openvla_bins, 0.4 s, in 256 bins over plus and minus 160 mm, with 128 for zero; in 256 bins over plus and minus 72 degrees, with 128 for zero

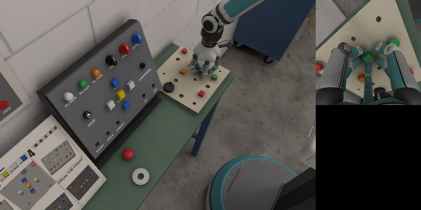R 190 -153 1095, -3 56 83, -59 66 -47, 35, tips 0 -25 146, 24 -8 147, 15 20 146, -15 20 147, -25 -8 147. Base. Camera 831, 4 -56 -83

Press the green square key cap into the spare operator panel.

128 128 128 128 128 128 38 128 133 129 122 130 128 125 124 129 132 123 128 134 130 128 128 128 128
